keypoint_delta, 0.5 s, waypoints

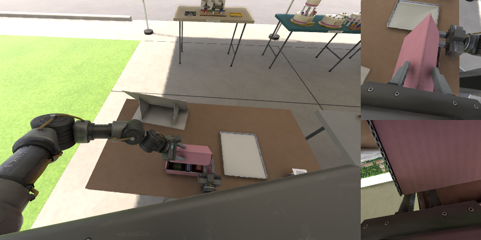R 155 720 242, 9 -2 100, -100 0 9, 27. L 13 648 261, 65 76 6, -9 15 -99, 53. Base. Head -10 54. Camera 1615, 0 81 59, 100 0 0

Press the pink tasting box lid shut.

R586415436441577501434580472 L496532463505501552503476527 E501500
